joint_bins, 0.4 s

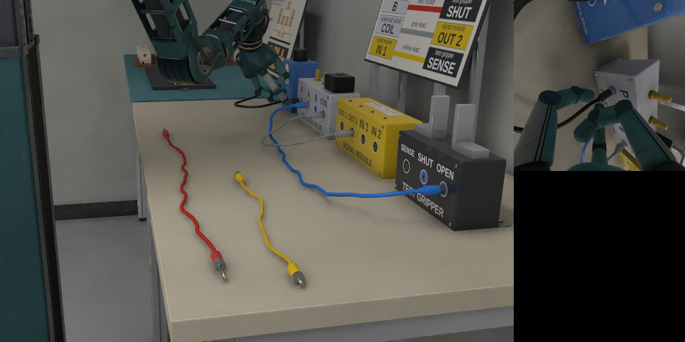R joints -49 26 92 13 -91 87, 466 375 880, 62 1 -78, 56 -70 44, 23, tips 0 -17 145, -19 -11 99, -18 10 152. Torso joints 661. Base. Camera 65 -1067 1145, 21 93 -29, 98 -22 1

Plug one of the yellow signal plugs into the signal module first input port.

126 129 135 127 121 131 39 128 128 128 128 128 128 128 128 128 128 128 128 128
